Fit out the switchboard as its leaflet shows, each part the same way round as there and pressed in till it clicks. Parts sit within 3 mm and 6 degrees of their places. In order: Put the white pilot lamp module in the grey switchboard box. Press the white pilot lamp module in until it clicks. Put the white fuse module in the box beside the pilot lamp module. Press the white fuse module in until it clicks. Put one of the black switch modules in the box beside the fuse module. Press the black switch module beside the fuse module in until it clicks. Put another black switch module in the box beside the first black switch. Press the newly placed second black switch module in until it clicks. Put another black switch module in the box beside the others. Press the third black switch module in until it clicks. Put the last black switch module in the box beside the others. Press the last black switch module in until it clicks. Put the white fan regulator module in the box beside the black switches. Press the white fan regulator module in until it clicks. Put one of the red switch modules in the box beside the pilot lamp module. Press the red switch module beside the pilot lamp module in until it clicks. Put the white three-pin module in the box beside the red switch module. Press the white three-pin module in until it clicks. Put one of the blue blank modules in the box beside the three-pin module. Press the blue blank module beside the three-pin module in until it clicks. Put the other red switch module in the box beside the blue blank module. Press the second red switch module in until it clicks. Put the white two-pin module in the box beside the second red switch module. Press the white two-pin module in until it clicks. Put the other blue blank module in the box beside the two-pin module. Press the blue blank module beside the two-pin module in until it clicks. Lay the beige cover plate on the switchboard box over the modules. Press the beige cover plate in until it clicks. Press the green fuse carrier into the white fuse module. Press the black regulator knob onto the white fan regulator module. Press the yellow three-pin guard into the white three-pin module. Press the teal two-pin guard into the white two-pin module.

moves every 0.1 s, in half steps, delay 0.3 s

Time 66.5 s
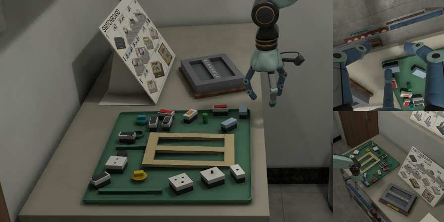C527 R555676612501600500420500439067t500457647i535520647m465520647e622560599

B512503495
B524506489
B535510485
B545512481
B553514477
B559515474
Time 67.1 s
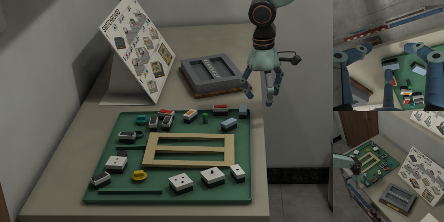C527 R551676612500600500420500441066t500458647i535520647m465520647e618560598

B560515474
B560515474
B560515474
B555514476
B548513479
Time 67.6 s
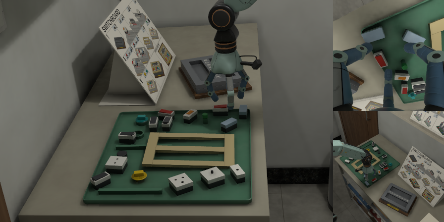C527 R524676613500600500415500448066t500458647i535520647m465520647e590560594

B540511482
B529508487
B518505492
B507502497
hold
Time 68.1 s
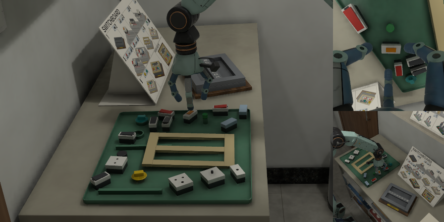C527 R498676617501600500410500456066t500458647i535520647m465520647e562560592

hold
hold
hold
hold
hold
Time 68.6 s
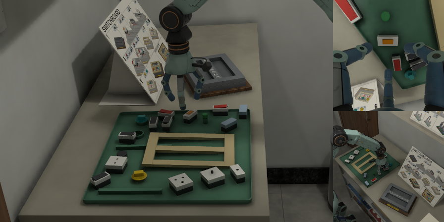C527 R495676618500600500410500457066t500458647i535520647m465520647e558560592

hold
R500512500
R500524503
R500530503
R500532503
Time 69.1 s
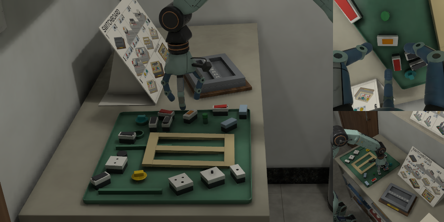C527 R495676618500600500410500457066t500458647i535520647m465520647e558560592

R500532500
R500526500t500506500i495497500m505497500
R500514500t500512500i490494500m510494500
R500504500t500513500i489494500m510494500
Rt500502499i497499499m503499499
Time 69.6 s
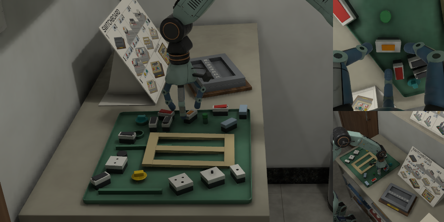C527 R495685619501600500410500457066t500459647i535520647m465520647e554564593

Rt500504498i494496497m504498498
Rt500507497i491492496m507496497
R500496500t500509497i491492496m508495497
R500472500t500510497i491491497m507496498
R500444506502502501500i491490497
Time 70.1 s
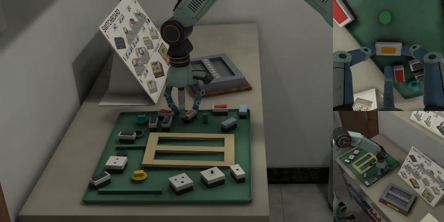C527 R495686619500600500410500457048t500466646i528518646m474515645e554565594

R512428535500514500500i492489497
R524428567500528500500t500509498
R534448597500540500500
R541472614498548499500
R543490621500550497500i493488497
